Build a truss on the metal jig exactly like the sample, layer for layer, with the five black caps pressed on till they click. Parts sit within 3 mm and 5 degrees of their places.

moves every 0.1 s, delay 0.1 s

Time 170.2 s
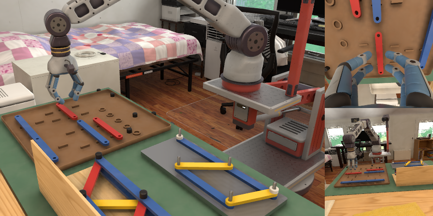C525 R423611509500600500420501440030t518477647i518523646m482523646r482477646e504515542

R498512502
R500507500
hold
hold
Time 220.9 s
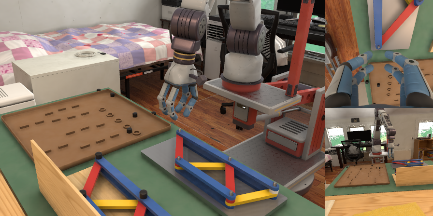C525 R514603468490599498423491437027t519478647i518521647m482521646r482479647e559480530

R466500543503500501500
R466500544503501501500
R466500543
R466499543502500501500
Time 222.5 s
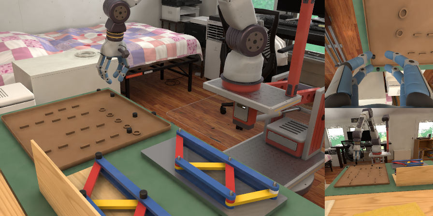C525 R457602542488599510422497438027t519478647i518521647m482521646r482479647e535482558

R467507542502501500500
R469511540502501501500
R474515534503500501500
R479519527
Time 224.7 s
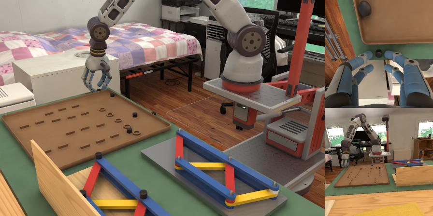C525 R437623569487598516421500438027t519478647i518521647m482521646r482479647e513497566

Rt500503500i500498500m500499500r500502500
Rt500506500i500494500m500495500r500505500
Rt500506500
Rt500506500i500494500m500495500r500505500
Rt500506500i500494500m500495500r500505500
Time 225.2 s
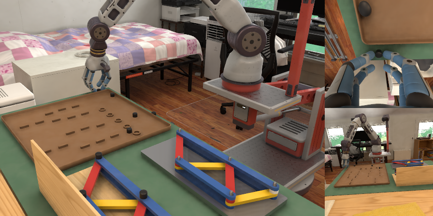C525 R437623569487598516421500438015t519485647i518516647m482517647r482483647e513497566

Rt500501500i500499500m500495500r500505500
Rt500500499m500495500r500505500
Rm500495500r500505500
Rm500495500r500505500
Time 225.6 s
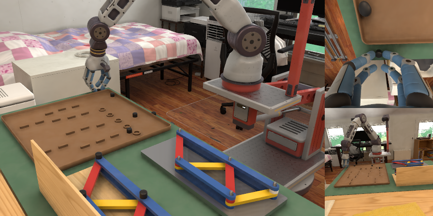C525 R437623569487598516421500438015t519485647i518516647m482512647r482488647e514497566

Rm500495500r500505500
Rm500495500r500505500
Rt500502499i500496499m500498499r500502499
Rt500506498i500491497m500494497r500506497
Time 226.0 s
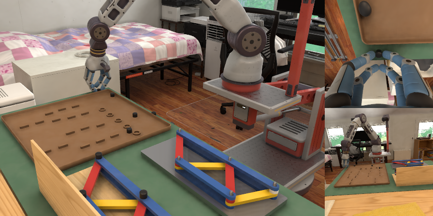C525 R437623569487598516421500438015t519485647i518516647m482507647r482493647e513497566

Ri500489496m500493496r500507496
Rt500506498
Rt500506498r500507497
Ri500491497
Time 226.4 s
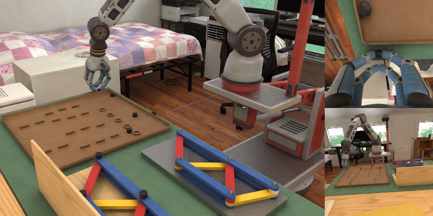C525 R437623569487598516421500438013t519486647i518514647m482506646r482494646e513497566

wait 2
R500495500t500508497i500489496m500491496r500509496
R500490500t500509497i500488496m500490496r500510496
R500482499i500488495r500510495
R501476498
R505468494
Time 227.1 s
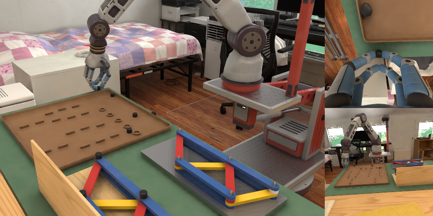C525 R437618568487598516421500438012t519486647i518514647m482506646r482494646e517494566

R510465488
R517465479
R522469471
R528476463
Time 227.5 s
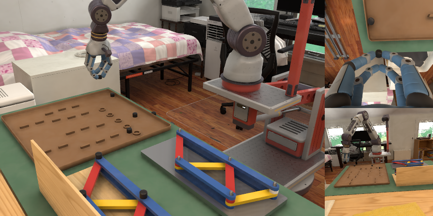C525 R443603562487598516421499438012t519486647i518514647m482506646r482494646e527486563

R532483459
R534490456
R534494456
R534498456500501499500
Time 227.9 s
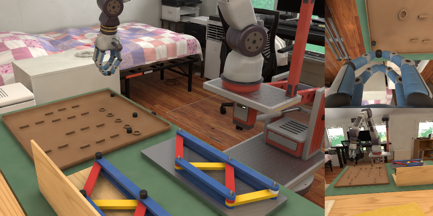C525 R454597547487598516422500438012t519486647i518514647m482506646r482494646e536481559

R534499456
R534500456
R534499456
R534501455
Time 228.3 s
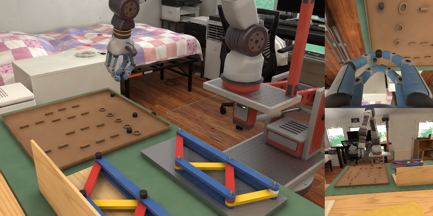C525 R468596528487598517421500439012t519486647i518514647m482506646r482494646e543479552

R534501455
R535500456
R535500456
R534500456
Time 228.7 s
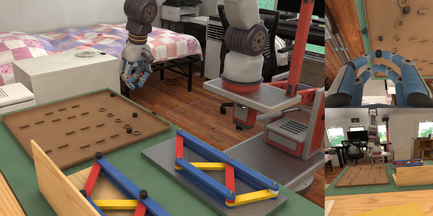C525 R483597509487598517421500439012t519486647i518514647m482506646r482494646e550478544

R534500456
R535500456
R535501455
R534501456
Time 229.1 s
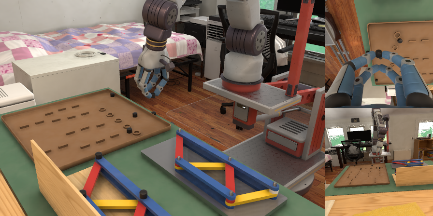C525 R497597490487598517421500439012t519486647i518514647m482506646r482494646e555479536

R534500456
R535500456
R535500456
R534500456
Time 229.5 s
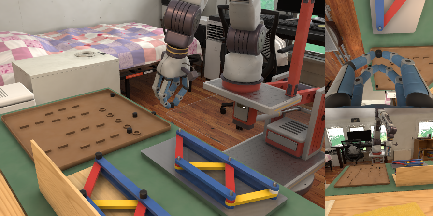C525 R512597472487598517421500439012t519486647i518514647m482506646r482494646e559482527

R534500456
R534501456
R535501456
R535501456
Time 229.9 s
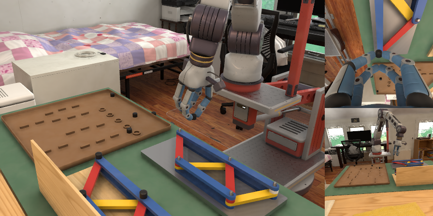C525 R526597453487598517421501439012t519486647i518514647m482506646r482494646e564486517

R534500456
R534500456
R534501456
R535501456
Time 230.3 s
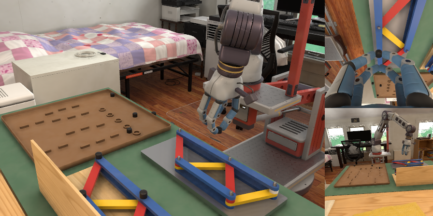C525 R540597434488598517421501439012t519486647i518514647m482506646r482494646e569494505

R534502456
R534504457
R532507459
R528509464
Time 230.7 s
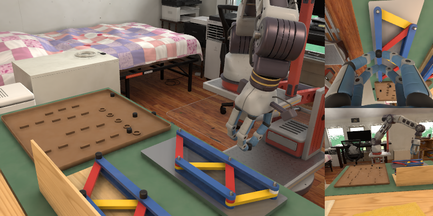C525 R555597416488598517421501439012t519486647i518514647m482506646r482494646e575505493

R522512471
R515515480
R509517489
R504514495
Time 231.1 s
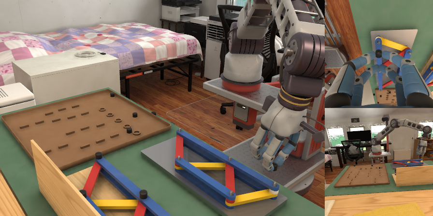C525 R564602403488598517421501439012t519486647i518514647m482506646r482494646e579517483

R501510498
hold
hold
hold
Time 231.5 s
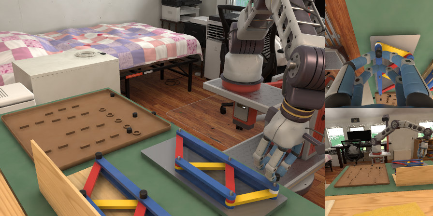C525 R565607402488598517421501439012t519486647i518514647m482506646r482494646e580520482

hold
Rt500509496i500489496m500490495
hold
hold
R501501500
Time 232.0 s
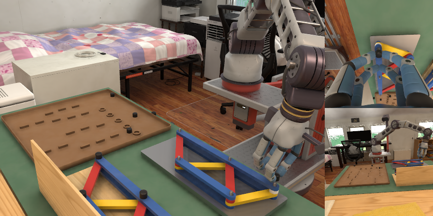C525 R565607402488598517421501439012t519487646i518514647m482506646r482494646e580520482

R501503500
R501504501
R500505501
R500505500
